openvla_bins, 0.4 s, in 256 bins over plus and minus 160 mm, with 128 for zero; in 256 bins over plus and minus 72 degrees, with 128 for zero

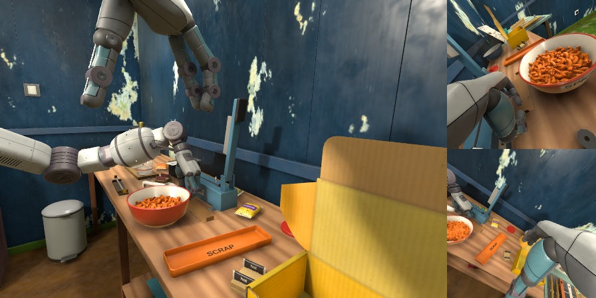R -92 -70 296, -2 98 18, 81 -9 58, 119, tips 21 -14 152, 30 130 154, 6 130 155. L -133 175 831, -2 98 17, -67 -14 72, 4, tips 24 -41 133, 27 -76 135, 9 -54 92. Base. Camera 345, 2 -98 -18

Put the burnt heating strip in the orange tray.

128 128 128 128 128 128 255 128 128 128 128 128 128 128 128 128 132 75 118 128 128 128 8 128 128 128 128 128 128 128 128 128 128 128 128
